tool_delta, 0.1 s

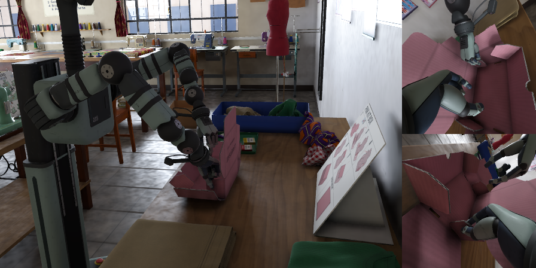R 13 533 1171, 21 97 -9, 42 -1 91, 0, tips 12 37 104, 14 45 106, 5 38 53, -9 36 47. L 1 466 1314, 0 100 0, -49 0 87, 25, tips 13 -13 105, 12 -65 105, 5 -36 63, -9 -34 56. Base. Camera 577, -1 29 96, 100 4 0

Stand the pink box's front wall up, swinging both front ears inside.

R501499507501501500501t506528484i507468480m500499501r500500500 L491532499500500532479t501482496i502518496m500500498r500500498 B500500500
